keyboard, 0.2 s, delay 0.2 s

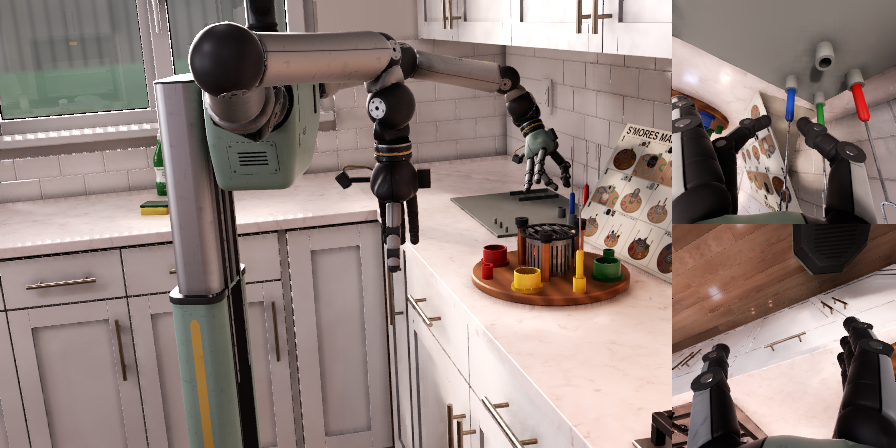R 76 380 1258, 0 100 0, 15 0 99, 126, tips 0 -75 145, 23 74 147, 0 74 147, -23 74 147. L 542 461 2010, 31 83 -47, 80 4 60, 29, tips 0 24 145, 23 -99 132, 0 -22 146, -23 -103 129. Base. Camera 573, -2 26 97, 100 7 0

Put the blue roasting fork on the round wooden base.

R> a1 L> a1 r1 x1
